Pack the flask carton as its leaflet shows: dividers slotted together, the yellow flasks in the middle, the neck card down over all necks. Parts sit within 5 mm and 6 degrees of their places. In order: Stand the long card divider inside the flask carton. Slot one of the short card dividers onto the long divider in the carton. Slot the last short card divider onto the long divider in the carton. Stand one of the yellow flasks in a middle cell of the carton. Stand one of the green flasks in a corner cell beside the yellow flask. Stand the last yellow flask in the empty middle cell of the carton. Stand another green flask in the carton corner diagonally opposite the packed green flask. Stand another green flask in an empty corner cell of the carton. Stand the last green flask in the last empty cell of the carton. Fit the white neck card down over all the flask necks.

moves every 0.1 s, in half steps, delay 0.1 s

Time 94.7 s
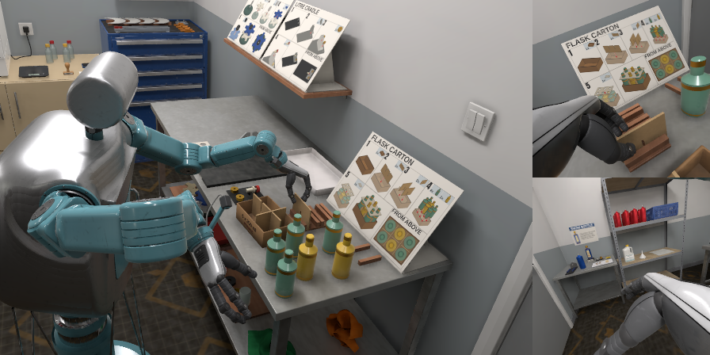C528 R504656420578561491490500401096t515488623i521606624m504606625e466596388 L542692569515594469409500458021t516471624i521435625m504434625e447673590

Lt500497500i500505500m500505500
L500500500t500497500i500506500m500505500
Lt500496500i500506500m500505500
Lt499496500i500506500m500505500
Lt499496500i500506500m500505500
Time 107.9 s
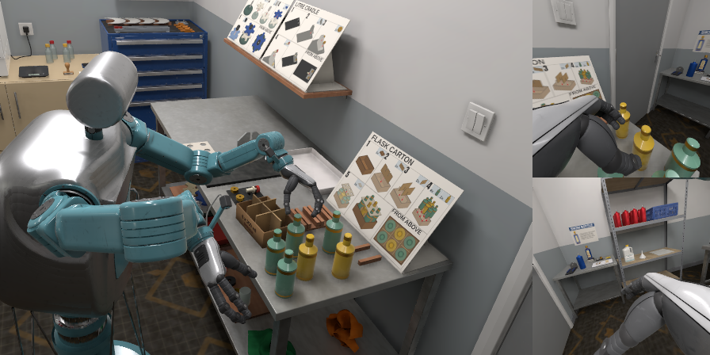C528 R504656420578561491489500401096t515488623i521606624m504606625e466596388 L539667513500573432400499499058t515490624i521417625m505417625e459671573

L530500427489472497500e513500461
L519500455493482497500e509496480
hold
L500500500
hold
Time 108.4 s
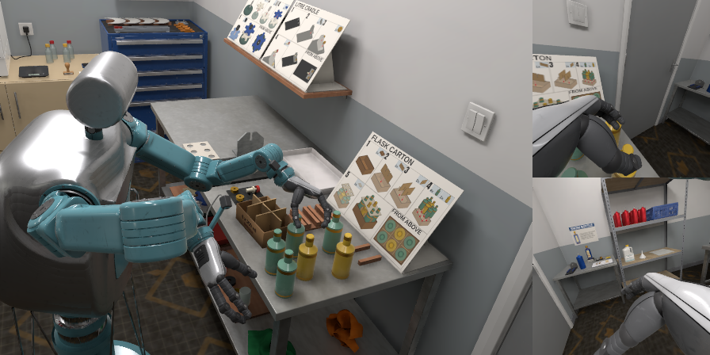C528 R504656420578561491490500401096t515488623i521606624m504606625e466596388 L544667501513568428402501482058t515490624i521417625m505417625e461672565

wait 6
L501502502
hold
hold
hold
L500518493t500494500i500505500m500505500
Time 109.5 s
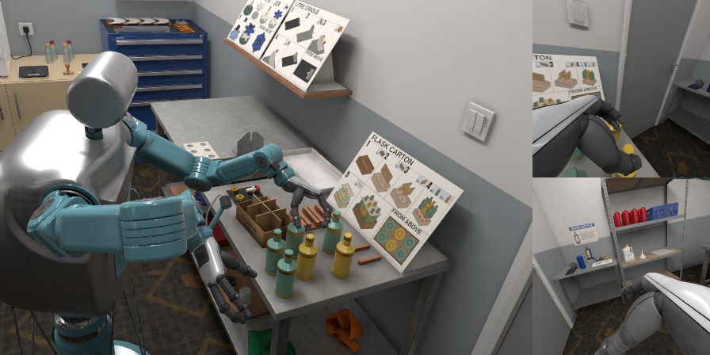C528 R504656419578561491490500401096t515488623i521606624m504606625e466596388 L544667501513568428402501482058t515490624i521417625m505417625e461672565

L500536488e493508504
L501542490t500494500i500505500m500505500e494504513
L501538494t500496500i500505500m500505500e493504511
L501532497498500501500t500496500i500505500m500505500
L499526498t500496500i500505500m500505500
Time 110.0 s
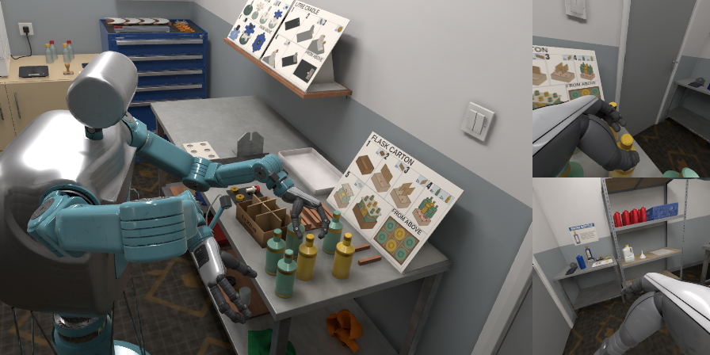C528 R504656420578561491490500401096t515488623i521606624m504606625e466596388 L545676499513568428402501482044t515483624i521424625m505424625e459674567

L500514500t500496500i500505500m500505500
Lt500496500i500505500m500505500
Lt500496500i500505500m500505500
Lt500496500i500505500m499505500
Lt500496500i500505500m499505500
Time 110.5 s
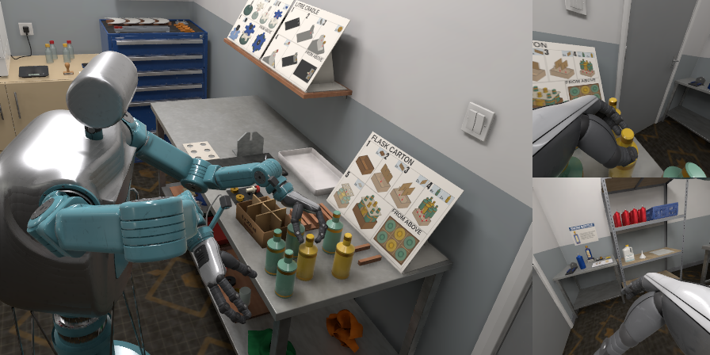C528 R504656419578561491490500401096t515488623i521606624m504606625e466596388 L545678499513568428402500482031t515478624i521431625m505431625e458675567

Lt500496500i500505500m500505500
Lt500496500i500505500m500505500
Lt500496500i500506500m500505500
Lt500496500i500506500m500505500
Lt500495500i500501500m500505500
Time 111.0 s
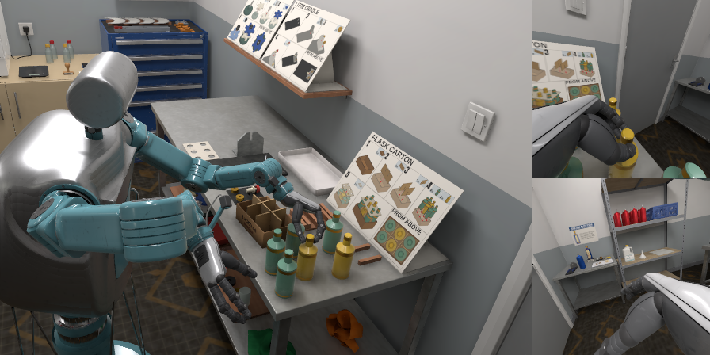C528 R504656420578561491490500401096t515488623i521606624m504606625e466596388 L545678499513568428402500482019t515473624i521438626m504439625e458675567

Lt499500500m500503500
Lt500493498i500506498m500502499
L500496500t501488497i499510497m500503498
L498470501t501487497
L497436502500498500500i499509497m500504498
L493408507502498499500t502486496i500510497m501505498
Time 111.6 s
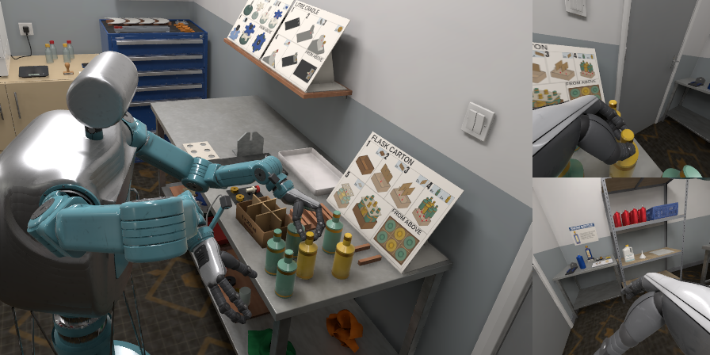C528 R504656420578561491490500401096t515488623i521606624m504606625e466596388 L545674499513568428402500482016t515471625i521440626m504441625e459674567

L490394514503498501500t502485496i500511497
L487390520504496502500t502483495i499512496m501506498
L482392523504496502500
L476396529506496501500
L471398537506494501500
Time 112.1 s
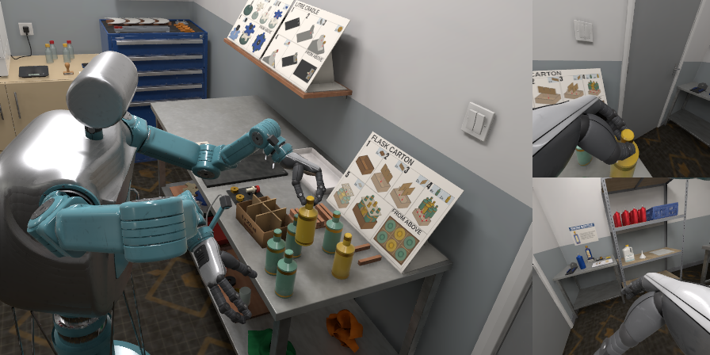C528 R504656419578561491489500401096t515488623i521606624m504606625e466596388 L541647504515570430402500479015t515471625i521441626m504441626e466662568

L465404546506492501500e515440528
L458412553507492503500
L451426564508492505500
L446442572509490504500
L441468579509488504500e479472560
